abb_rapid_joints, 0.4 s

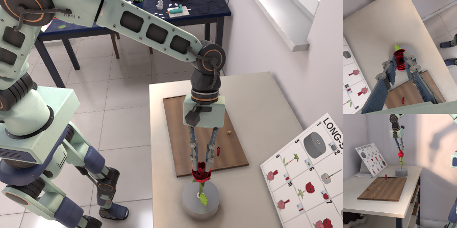R joints 7 38 17 87 -37 63 -67, 586 -59 1047, 2 -38 -93, -100 -5 0, 19. Torso joints 433. Base. Camera 624 -424 1629, -19 66 -73, 98 20 -8
MoveAbsJ [7.1,38.2,17.4,87.1,-37.4,63.4,-66.7], vmax, fine, tool0;
g_MoveTo 19.3;
Set_torso [433.3];
Set_base [0.0,0.0,0.0];

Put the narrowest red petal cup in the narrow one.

MoveAbsJ [6.9,38.7,17.2,87.8,-37.7,62.4,-66.1], vmax, fine, tool0;
g_MoveTo 13.5;
Set_base [-0.2,-0.1,0.0];
